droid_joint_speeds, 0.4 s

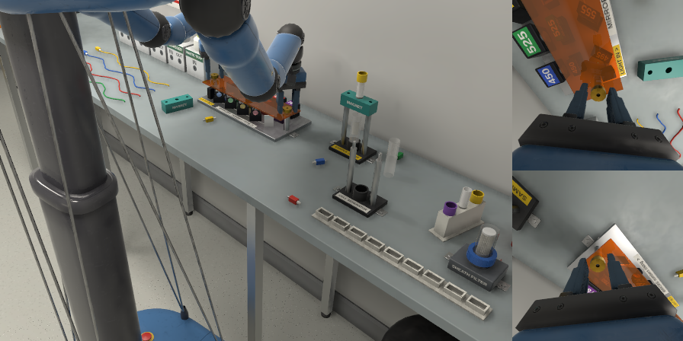R joints -21 40 56 0 -96 -28, 621 -6 88, 0 0 -100, -76 65 0, 36. L joints 11 46 45 0 -91 40, 672 335 87, 0 0 -100, -78 63 0, 36. Torso joints 757. Base. Camera -565 -799 824, 65 50 -56, 61 -79 0

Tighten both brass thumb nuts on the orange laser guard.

[0.00, 0.01, -0.02, -0.02, 0.00, -1.92, 0.62, 0.00, 0.01, -0.01, 0.00, 0.00, 2.05, 0.61, 0.000, 0.000, 0.000, 0.000]
